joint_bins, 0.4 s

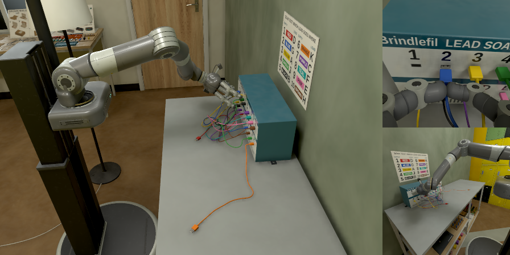R joints 5 71 51 99 62 -81 56, 765 272 154, 87 -8 -49, -8 -100 4, 0, tips 0 -11 158, 30 109 168, 0 9 161, -30 111 168. Torso joints 889. Base. Camera 477 -1133 893, 3 83 -55, 100 -7 -5

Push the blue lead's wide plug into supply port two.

131 130 129 131 121 125 132 0 128 128 128 128 128 128 128 128 128 128 128 128 128 128 128 128
